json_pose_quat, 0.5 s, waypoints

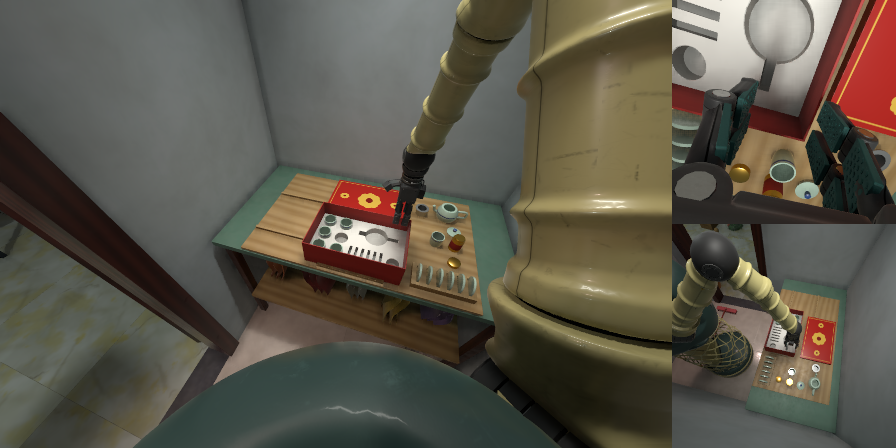R 627 -389 174, 0 -1 -100, 85 -53 0, 57. Base. Head -14 47. Camera 128 -20 732, 67 -17 -73, -25 -97 0
{"arm": {"position": [0.627, -0.389, 0.174], "rotation": [0.002, 0.874, 0.485, -0.003], "gripper": 0.057}, "base": [0.000, 0.000, 0.000], "head": [-0.249, 0.813]}

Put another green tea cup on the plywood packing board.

{"arm": {"position": [0.682, -0.201, 0.148], "rotation": [0.000, 0.874, 0.485, -0.002]}, "base": [0.000, 0.000, 0.001], "head": [-0.246, 0.813]}
